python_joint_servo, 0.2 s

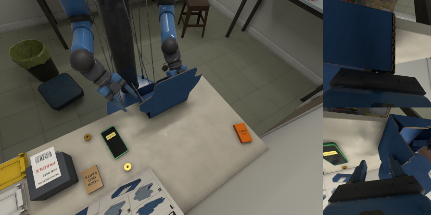R joints 12 -18 122 32 -77 -31, 434 -175 907, 53 42 -74, -40 89 22, 62. L joints -28 -16 106 -25 -53 37, 459 98 830, 70 1 -72, -1 100 0, 13. Torso joints 720. Base. Camera 773 -260 1453, -40 30 -87, 51 86 6
right.servo_j([0.215, -0.308, 2.137, 0.562, -1.346, -0.542])
right.gripper.move(0.062)
left.servo_j([-0.490, -0.278, 1.858, -0.433, -0.922, 0.642])
left.gripper.move(0.013)
torso.move(0.720)
base.move(0.000, 0.000, 0.000)

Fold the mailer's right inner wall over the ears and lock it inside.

right.servo_j([0.171, -0.270, 2.054, 0.548, -1.183, -0.467])
left.servo_j([-0.491, -0.282, 1.850, -0.442, -0.898, 0.651])
left.gripper.move(0.000)
base.move(0.000, 0.000, -0.001)
